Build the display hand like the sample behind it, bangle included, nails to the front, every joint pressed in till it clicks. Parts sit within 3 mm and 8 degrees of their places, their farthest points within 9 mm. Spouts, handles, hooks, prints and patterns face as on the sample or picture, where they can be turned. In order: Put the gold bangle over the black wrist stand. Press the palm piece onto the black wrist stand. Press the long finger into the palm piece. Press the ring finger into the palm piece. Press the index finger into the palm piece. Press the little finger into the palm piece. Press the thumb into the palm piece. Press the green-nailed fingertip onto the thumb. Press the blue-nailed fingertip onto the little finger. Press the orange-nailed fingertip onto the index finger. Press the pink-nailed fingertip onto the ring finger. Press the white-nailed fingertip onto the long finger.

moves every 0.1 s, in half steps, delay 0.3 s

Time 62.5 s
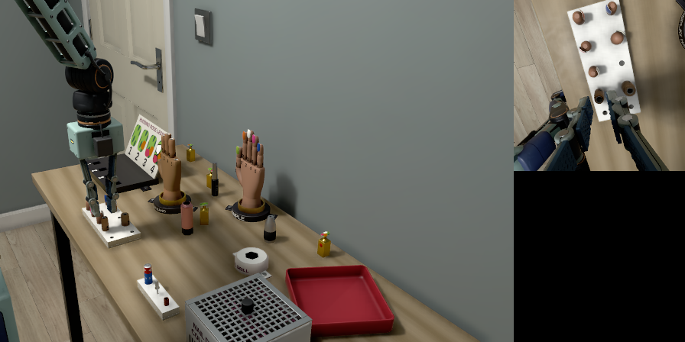C524 R424622482499600500581500558022e404484431

R500528500
R499526501
R500520500
R500512500
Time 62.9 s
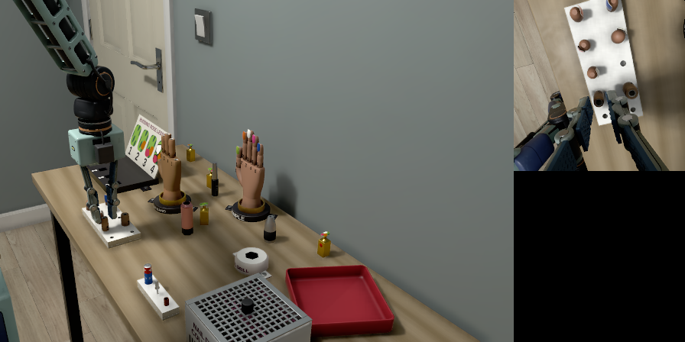C524 R424627482499600500581501558022e405486433

R500506500
hold
hold
R501500499500500500478
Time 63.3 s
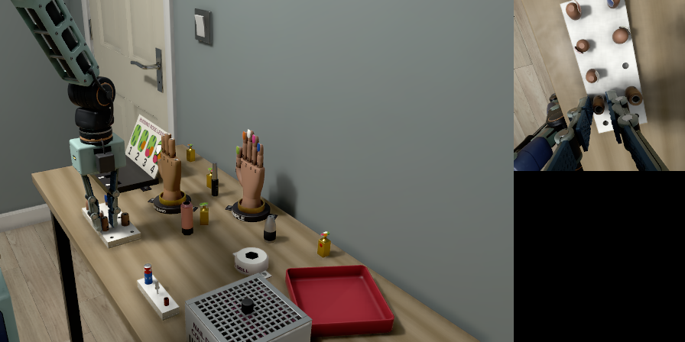C524 R424631482499600500581501558022e406489436

hold
R500500500
hold
hold
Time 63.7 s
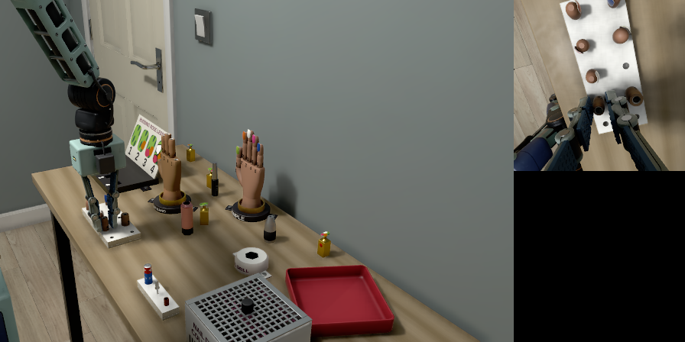C524 R424631482499600500581500558017e406489436

hold
hold
hold
R500492500
